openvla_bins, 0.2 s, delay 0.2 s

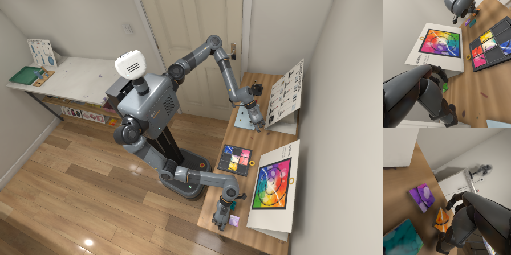R 141 488 1001, -24 54 81, -20 79 -58, 37, tips 17 10 114, 27 82 115, 6 44 75, -13 40 67. L 404 -12 1133, 51 50 70, -17 -74 65, 36, tips 17 -10 114, 27 -82 115, 6 -44 75, -13 -41 66. Base. Camera 1120, -19 -56 -81

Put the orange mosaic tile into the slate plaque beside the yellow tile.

127 126 125 128 128 128 97 128 128 128 128 128 128 128 128 128 128 128 128 128 128 128 128 128 128 96 128 128 128 128 128 128 128 128 128 128 128 128 128 128 128
